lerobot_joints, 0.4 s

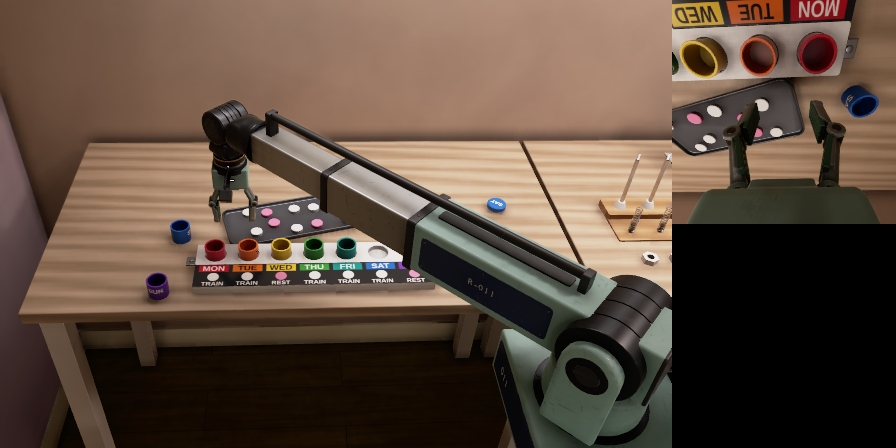R joints 44 89 163 163 0 -90 44, 610 -551 936, -1 0 -100, 100 2 -1, 61. Torso joints 684. Base. Camera 467 568 1842, -5 -77 -64, -100 4 3
{"j1.pos": 44.5, "j2.pos": 89.2, "j3.pos": 163.3, "j4.pos": 163.2, "j5.pos": -0.2, "j6.pos": -89.6, "j7.pos": 44.5, "grip.pos": 64, "t1.pos": 684.4, "forward.pos": 0.0, "left.pos": 0.0, "turn_left.pos": 0.0}

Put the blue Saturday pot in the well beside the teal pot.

{"j1.pos": 40.6, "j2.pos": 88.8, "j3.pos": 210.8, "j4.pos": 210.8, "j5.pos": 0.0, "j6.pos": -88.9, "j7.pos": 48.3, "grip.pos": 64, "t1.pos": 684.4, "forward.pos": -0.1, "left.pos": 0.0, "turn_left.pos": 0.0}
